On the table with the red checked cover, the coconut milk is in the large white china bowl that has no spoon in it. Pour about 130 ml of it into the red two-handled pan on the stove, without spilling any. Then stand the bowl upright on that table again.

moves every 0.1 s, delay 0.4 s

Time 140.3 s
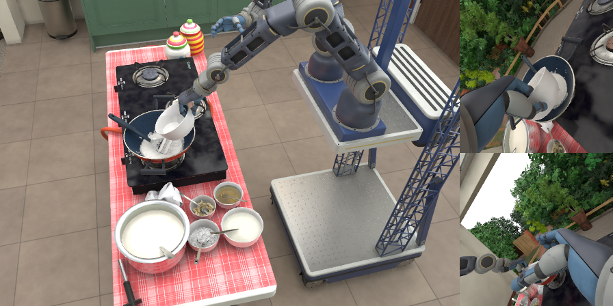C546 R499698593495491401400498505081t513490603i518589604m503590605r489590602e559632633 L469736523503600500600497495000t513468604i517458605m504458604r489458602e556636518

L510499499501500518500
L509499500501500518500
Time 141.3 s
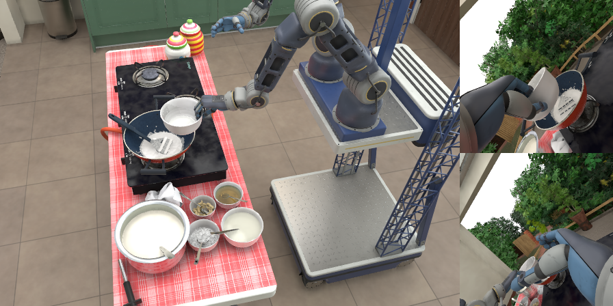C546 R499698593495491401400498505081t513490603i518589604m503590605r489590602e559632633 L477737523449586503586551496000t513468604i517458605m504458604r489459601e557636513

L501498500499500501500
hold
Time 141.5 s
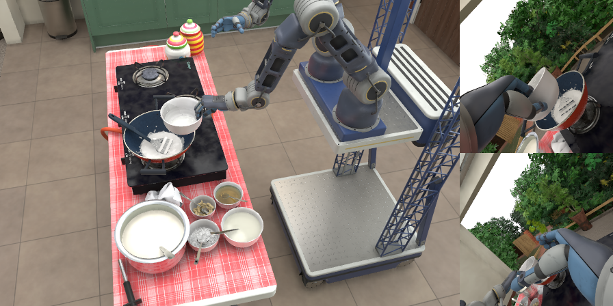C546 R499698593495491401400498505081t513490603i518589604m503590605r489590602e559632633 L477737523449586503586551496000t513468604i517458605m504458604r489459601e557637513

hold
hold
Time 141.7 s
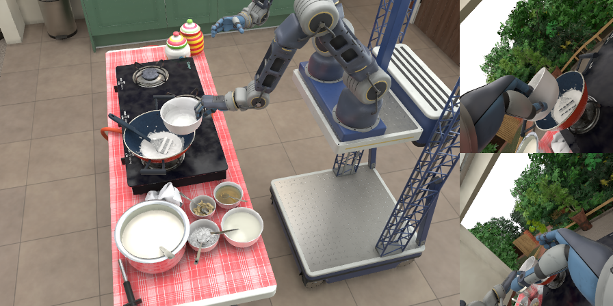C546 R499698593495491401400498505081t513490603i518589604m503590605r489590602e559632633 L477737523449586503586551496000t513468604i517458605m504458604r489459601e557637513

hold
hold
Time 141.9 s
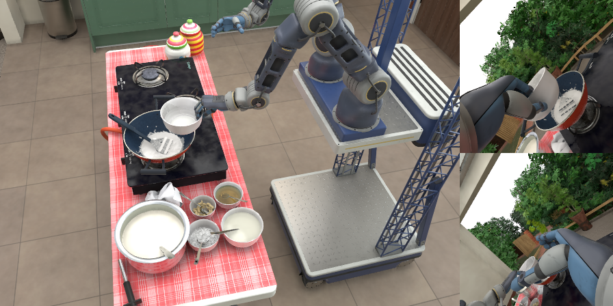C546 R499698593495491401400498505081t513490603i518589604m503590605r489590602e559632633 L477737523449586503586551495000t513468604i517458605m504458604r489459601e557637513

hold
hold
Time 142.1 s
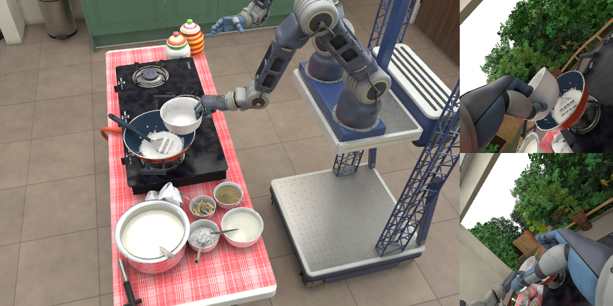C546 R499698593495491401400498505081t513490603i518589604m503590605r489590602e559632633 L477737523449586503586551495000t513468604i517458605m504458604r489459601e557637513

hold
hold
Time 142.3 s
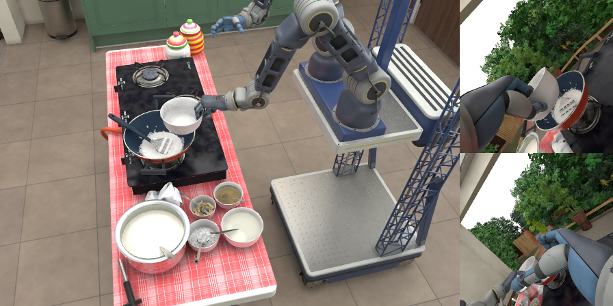C546 R499698593495491401400498505081t513490603i518589604m503590605r489590602e559632633 L477737523449586503586551495000t513468604i517458605m504458604r489459601e557637513

hold
hold
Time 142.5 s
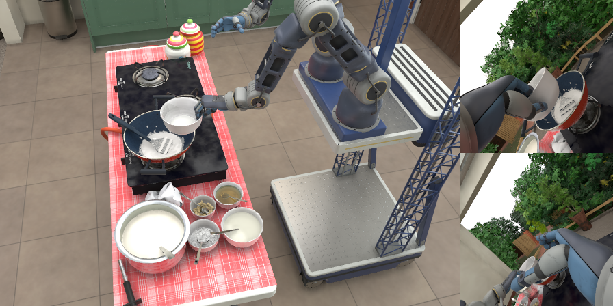C546 R499698593495491401400498505081t513490603i518589604m503590605r489590602e559632633 L477737523449586503586551495000t513468604i517458605m504458604r489459601e557637513

hold
hold
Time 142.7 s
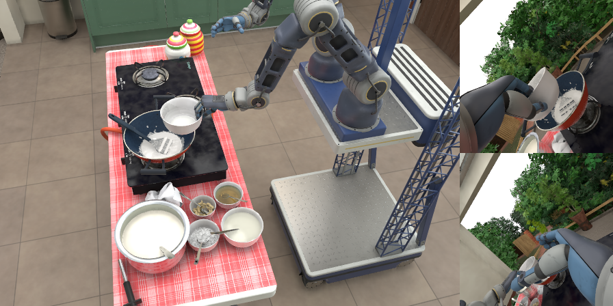C546 R499698593495491401400498505081t513490603i518589604m503590605r489590602e559632633 L477737523449586503586551495000t513468604i517458605m504458604r489459601e557637513

hold
hold
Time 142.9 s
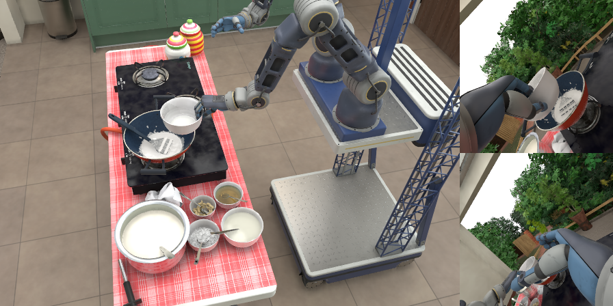C546 R499698593495491401400498505081t513490603i518589604m503590605r489590602e559632633 L477737523449586503586551495000t513468604i517458605m504458604r489459601e557637513

L503498497
L506498492500499501500
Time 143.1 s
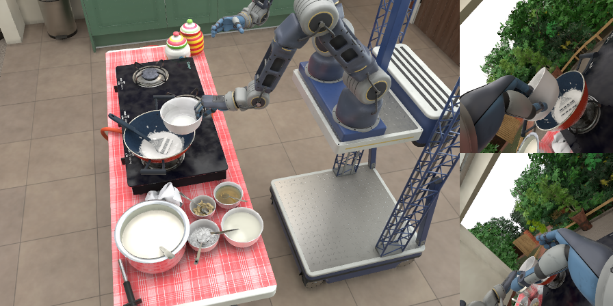C546 R499698593495491401400498505081t513490603i518589604m503590605r489590602e559632633 L477737523449586503586551495000t513468604i517458605m504458604r489459601e557637513

L511498484500496501500
L515499476500495500500
